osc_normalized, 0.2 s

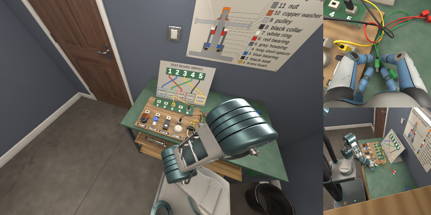R 408 25 39, 50 18 -85, -33 -86 -38, 37, tips 0 -28 157, 27 0 157, 0 27 157, -27 0 157. Base. Head 20 52. Camera 10 188 706, 58 21 -79, 33 -94 0

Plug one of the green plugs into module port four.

[0.009, 0.006, -0.056, 0.000, 0.000, 0.000, 0.60, 0.000, 0.011, -0.003, -0.007, 0.000, 0.000, 0.000, -0.007, 0.000, 0.009, 0.000, 0.000, 0.000, 0.000, 0.000, 0.000, 0.000]
